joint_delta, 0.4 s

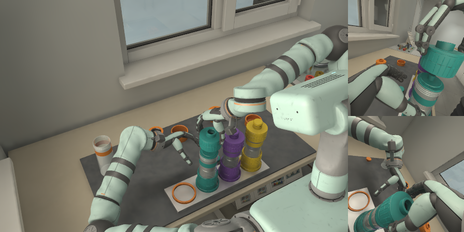R joints 134 42 -87 119 -117 80 -114, 386 62 244, 0 0 -100, 93 38 0, 61, tips 13 1 104, 17 75 105, 3 74 105. L joints 53 55 -32 103 145 -80 34, 423 92 155, -65 -51 -56, -62 79 0, 76, tips 13 5 105, 17 -83 105, 3 -84 105. Torso joints 220. Base. Camera -157 447 886, 68 -34 -65, -46 -89 -3

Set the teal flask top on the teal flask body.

R492493493503486495513484t500517500i500490500m501494499 L483495495529470525503501t500500500i500500500m500501500 B500500500
